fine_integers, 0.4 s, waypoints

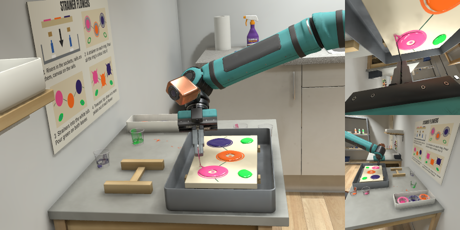R 594 -9 118, 0 73 -68, -100 0 0, 2. Camera 543 1062 550, 10 -95 -29, -99 -8 -8
59395,-920,11794,-17408,17367,7571,156

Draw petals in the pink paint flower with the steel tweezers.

60641,-2394,12659,-17416,17378,7556,361
